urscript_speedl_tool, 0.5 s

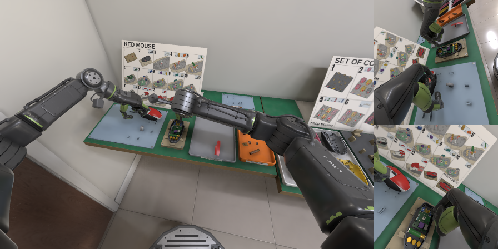R -25 469 444, -12 99 3, 19 -1 98, 0, tips 21 44 80, 17 47 124, 6 44 74, -10 40 66, -22 39 60. L -216 461 457, 0 100 1, -94 0 -33, 17, tips 17 -24 107, 17 -70 108, 7 -43 74, -10 -40 66, -21 -39 59. Base. Head 0 48. Camera 522, 0 74 67, 100 0 0

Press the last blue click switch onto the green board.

speedl(in_tool([0.048, -0.002, 0.010, 0.00, 0.00, 0.00]), a=5) # right
rq_move(255) # right
set_thumb([0.000, 0.000, 0.000]) # right
set_index([0.002, -0.001, 0.000]) # right
set_middle([0.000, 0.000, 0.000]) # right
set_ring([0.000, 0.000, 0.000]) # right
set_little([0.000, 0.000, 0.000]) # right
speedl(in_tool([0.000, 0.000, 0.000, 0.00, 0.00, 0.00]), a=5) # left
rq_move(209) # left
set_thumb([0.000, 0.000, 0.000]) # left
set_index([0.000, 0.000, 0.000]) # left
set_middle([0.000, 0.000, 0.000]) # left
set_ring([0.000, 0.000, 0.000]) # left
set_little([0.000, 0.000, 0.000]) # left
set_base([0.000, 0.000, 0.000])
set_head([0.00, 0.00])
